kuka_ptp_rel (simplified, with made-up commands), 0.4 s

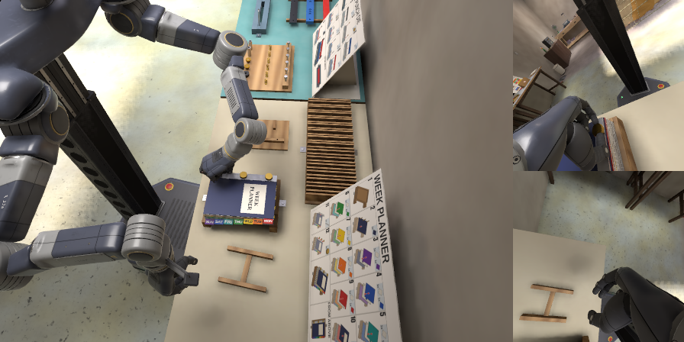R joints 73 74 -80 94 72 -102 128, 444 -365 186, 20 54 -82, -28 -77 -57, 29, tips 14 25 124, 23 68 126, 7 69 125, -10 40 66, -22 39 59. L joints 6 67 -87 63 104 -88 -101, 387 -38 88, 1 0 -100, 92 40 0, 9, tips 19 -30 106, 18 -63 107, 7 -45 63, -10 -42 56, -22 -41 51. Torso joints 629. Base. Camera 694 -528 956, -19 52 -84, 96 28 -5

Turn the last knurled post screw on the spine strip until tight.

R: PTP_REL {A1 -0.01, A2 0.10, A3 0.10, A4 0.15, A5 0.10, A6 -0.13, A7 0.14}
R: GRIP(28.7)
L: PTP_REL {A1 -14.84, A2 4.75, A3 -4.22, A4 -10.62, A5 -4.24, A6 -15.27, A7 -33.56}
L: GRIP(0.0)
L: SET_thumb({thumb_x 0.2, thumb_y 4.0, thumb_z 1.9})
L: SET_index({index_x 0.0, index_y -4.0, index_z 3.0})
L: SET_ring({ring_x -0.9, ring_y -1.6, ring_z -0.5})
SET_torso({t1 -0.8})
